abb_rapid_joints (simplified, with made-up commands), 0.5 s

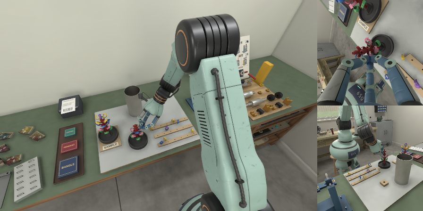R joints 22 32 107 45 60 46, 433 -23 134, 0 62 -78, -17 -77 -61, 0, tips 0 -8 146, 6 3 146, -5 3 147. Torso joints 285. Base. Camera 37 164 736, 56 -40 -73, -58 -82 0
MoveAbsJ [21.6,32.4,107.0,45.1,59.9,45.6], v10, fine, tool0;
g_MoveTo 0.0;
Set_thumb [0.0,-8.3,146.0];
Set_index [6.2,3.3,146.3];
Set_middle [-5.1,2.7,146.6];
Set_torso [284.6];
Set_base [0.0,0.0,0.0];

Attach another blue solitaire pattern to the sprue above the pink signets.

MoveAbsJ [20.9,33.7,107.0,46.4,58.5,46.0], v20, fine, tool0;
Set_thumb [0.0,-0.7,142.1];
Set_index [-4.1,-2.0,139.7];
Set_middle [6.4,-3.9,139.7];
Set_base [0.0,-0.1,0.0];
